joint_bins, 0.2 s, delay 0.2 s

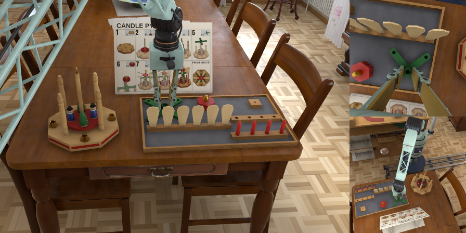R joints 31 50 85 0 44 -32, 794 -462 808, 1 -1 -100, -1 100 -1, 30. Torso joints 33. Base. Camera -358 -345 1544, 82 -11 -57, -11 -99 4

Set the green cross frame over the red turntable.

126 118 131 129 136 130 30 128 128 128 128
